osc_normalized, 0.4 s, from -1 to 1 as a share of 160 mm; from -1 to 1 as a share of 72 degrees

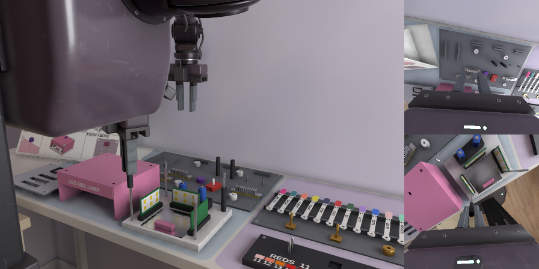R 224 61 129, 0 0 -100, -41 -91 0, 11. L 554 159 189, 0 -1 -100, 15 -99 1, 26. Base. Camera -236 -415 375, 81 53 -27, 55 -83 1

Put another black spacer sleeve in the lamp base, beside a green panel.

[-0.001, -0.001, -0.314, 0.000, 0.000, 0.000, 1.00, 0.003, 0.001, -0.002, 0.000, 0.000, 0.000, 0.52, 0.000, 0.000, 0.000]
